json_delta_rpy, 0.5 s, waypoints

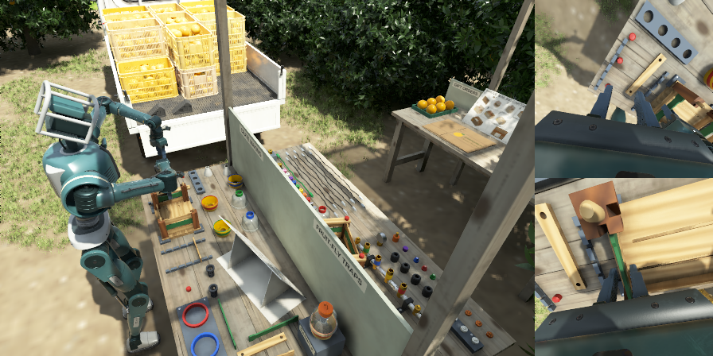R 365 116 79, -1 0 -100, 0 -100 0, 22. L 387 328 215, 0 0 -100, 37 -93 0, 40. Base. Camera 268 -1409 1297, 33 72 -61, 91 -41 0

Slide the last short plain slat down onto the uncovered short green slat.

{"right": {"position": {"x": 0.5, "y": 0.0, "z": 26.9}, "rotation": {"roll": 0.1, "pitch": -0.1, "yaw": 0.0}}, "left": {"position": {"x": -0.1, "y": 0.0, "z": 0.0}}}
